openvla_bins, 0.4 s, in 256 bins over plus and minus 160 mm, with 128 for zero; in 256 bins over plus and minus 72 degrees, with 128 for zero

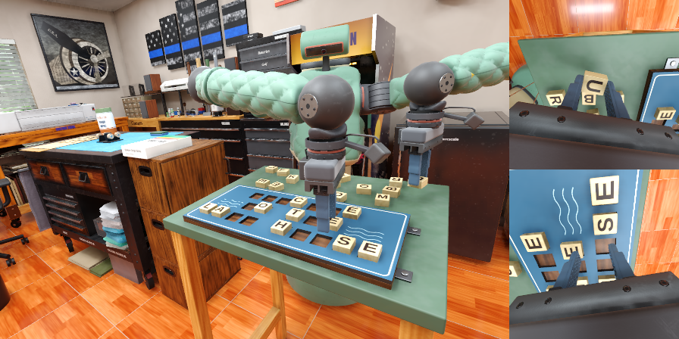R 135 90 479, 9 95 30, -46 31 -83, 46. L 383 18 603, 9 95 30, -78 26 -57, 35. Base. Camera 297, -10 -95 -30

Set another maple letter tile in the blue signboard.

101 106 204 125 92 116 107 85 145 85 135 196 149 56 128 128 128
